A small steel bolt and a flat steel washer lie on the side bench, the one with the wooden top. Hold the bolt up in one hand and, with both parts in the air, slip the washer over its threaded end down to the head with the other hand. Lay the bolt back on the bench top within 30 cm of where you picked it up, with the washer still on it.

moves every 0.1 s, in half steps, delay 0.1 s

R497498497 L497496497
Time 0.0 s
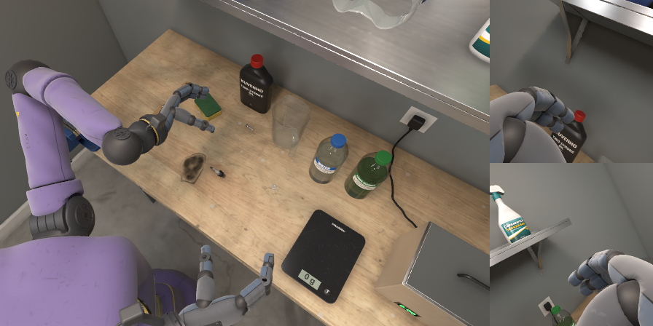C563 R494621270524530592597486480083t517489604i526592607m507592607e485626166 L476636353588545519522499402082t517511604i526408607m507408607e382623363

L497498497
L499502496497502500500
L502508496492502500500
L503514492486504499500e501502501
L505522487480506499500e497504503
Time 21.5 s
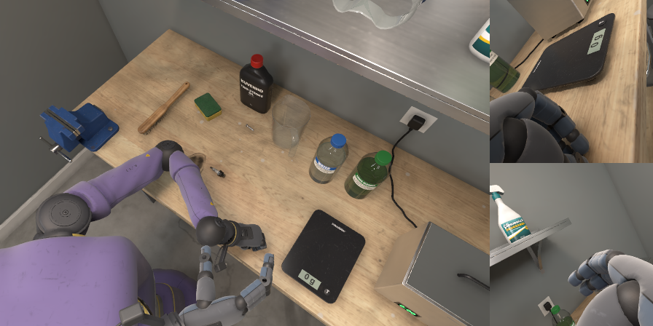C563 R494621270524531592597486480083t517489604i526592607m507592607e485626166 L502720294500600500401500483000t517468606i526454606m507454606e440692354

L497502500
L499504499
L499498499
hold
hold
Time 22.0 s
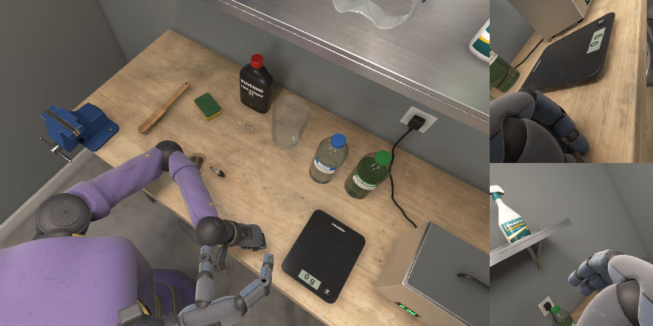C563 R494621270524531592597486480083t517489604i526592607m507592607e485626166 L502720294500600500401500483000t517468606i526454606m507454606e440692354

hold
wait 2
R499500499494496497500t500506501i500493500m500493500 L499496499t501491497m500503499
R499504501487490495500t500511501i500488500m500488500 Lt500500499i500496500m500494501
R501514504480484494500t500511501i500488500m500488500 L499494499t500517501i500480501m500479501
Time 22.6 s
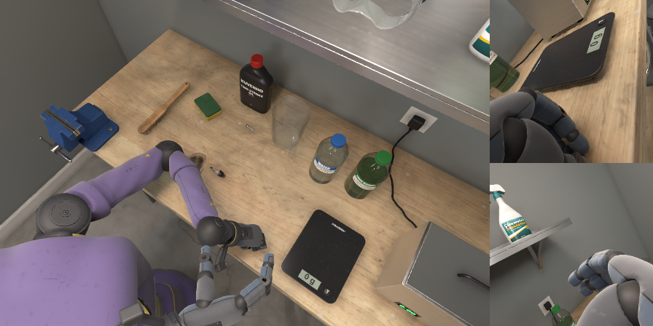C563 R494622270521534592597483484076t517494605i526586607m507586607e485626165 L502720294500600500401500483000t517468605i526453607m507453607e440692354

R504524507476480492500t500513500i500488500m500488500 L497492500t500527500i500474500m500475500
R504534510475478491500t500512500i500488500m500488500 L499484501t500526500i500476499m500480500
R504540513475478491500t500513500i500488500m500488500 L497474508500498500500i500486499m500486499
R505544514474478489500t500513500i500488500m500488500 L493454534503494497500
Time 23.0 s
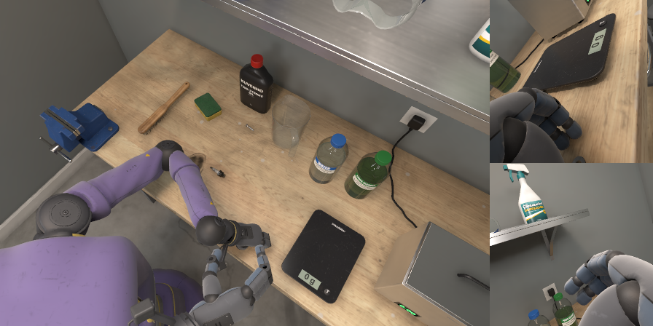C563 R495628272511548587597476501050t517507606i526573607m507573607e486628163 L502718295500600500401500483047t517492606i526429607m507429607e440691355

R504546516472478490500t500512500i500488500m500488500 L489440565505488493500
R505550517472478490500t500510500i500492500m500492500 L487446586505482490500
R504552519475478491500t500502500i500494500m500494500 L486460594506480489500
R505554517475480491500t500502500 L488472599508480488500
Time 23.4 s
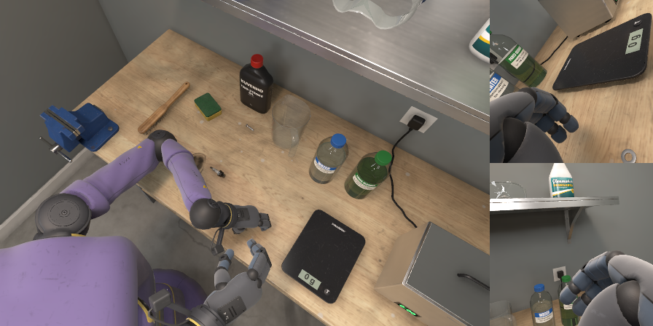C563 R496640276501565576593472523025t517520606i526560607m507560607e487630164 L500707310506600503404506473056t517496605i526424607m507424607e430684363

R506556519473480492500i500497499 L486478600508480488500e430470543
R505558520472478490500t501509498i500493498m500496499 L485482601508480488500
R505558520474478489500t500503499i500497499m500498499e505506526 L486486603508480488500
R505560517475478491500t501509498i500494498m500497499e503504527 L486490603506478489500
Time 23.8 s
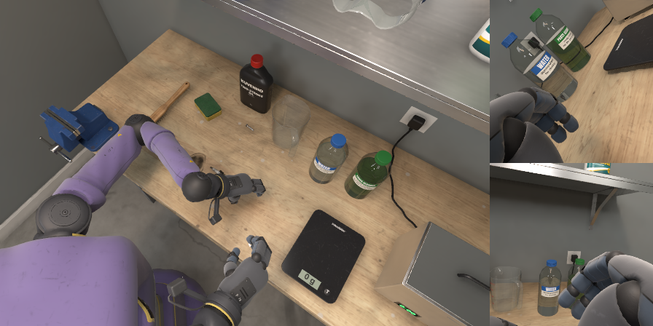C563 R498653280495579561586472543016t517524605i526556606m507556606e488632168 L497703332514598510410517459056t517496605i526424607m507424607e414678372

R505562517475478491500t499498501i500502501m500502501 L486494603508478488500
R505564520474480489500 L486498600508480488500
R505566520472480490500i500503501m500503501 L488498601508480488500
R505568520473478492500 L488500601508480488500
